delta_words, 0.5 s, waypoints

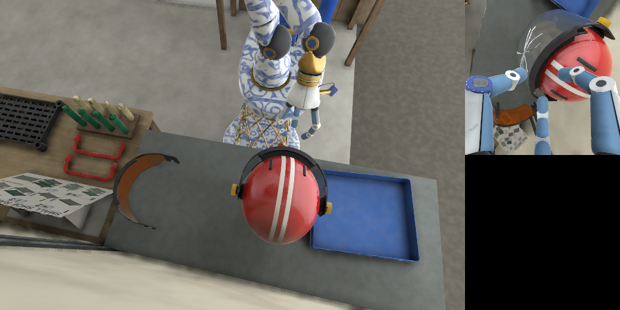R 151 690 347, -10 88 -46, -16 -48 -86, 48, tips 0 -32 146, 28 16 147, -28 16 147. Base. Camera 1012, -4 93 37, 100 4 0

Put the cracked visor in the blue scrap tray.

R left 8 down 58 near 32 tipaway 0 open 1t500500500i500500500m500500500 B500500500
